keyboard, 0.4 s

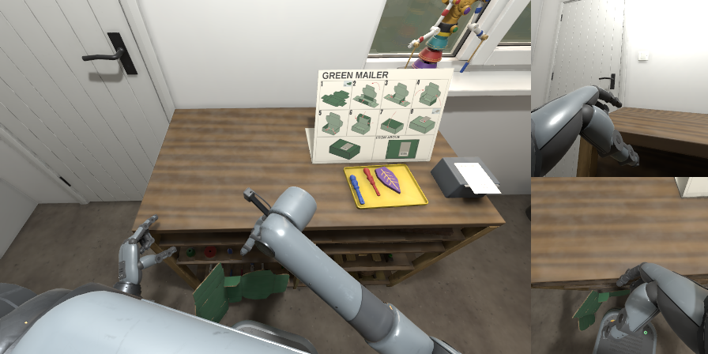R -35 592 247, -57 75 -34, 31 58 75, 53, tips 17 -1 124, 28 93 125, 6 44 75, -13 40 66. L -289 603 266, 41 45 80, 50 62 -60, 60, tips 17 5 124, 28 -97 125, 6 -44 75, -13 -40 67. Base. Head 15 52. Camera 1400, 0 79 62, 100 0 0

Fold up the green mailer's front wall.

R> a1 w35 index 0 2 -1
